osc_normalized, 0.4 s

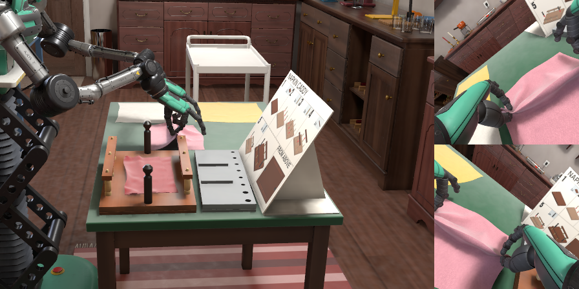R 482 37 817, -3 4 -100, 100 -1 -3, 39, tips 13 36 125, 21 48 121, 4 131 119, -10 38 59, -21 37 55. L 488 235 800, 0 -5 -100, -100 2 0, 38, tips 11 -36 125, 21 -48 121, 4 -131 118, -10 -38 58, -21 -37 55. Base. Camera 385 -1682 1406, 12 93 -34, 99 -12 3

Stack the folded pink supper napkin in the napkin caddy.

[0.000, 0.000, 0.000, 0.000, 0.000, 0.000, 0.24, 0.000, 0.000, 0.000, 0.000, 0.000, 0.000, 0.000, 0.000, 0.000, 0.000, 0.000, 0.000, 0.000, 0.000, 0.000, -0.002, 0.001, 0.070, 0.000, 0.000, 0.000, 0.27, 0.000, 0.000, 0.000, 0.000, 0.000, 0.000, 0.000, 0.000, 0.000, 0.000, 0.000, 0.000, 0.000, 0.000, 0.000, 0.000, 0.000, 0.000]
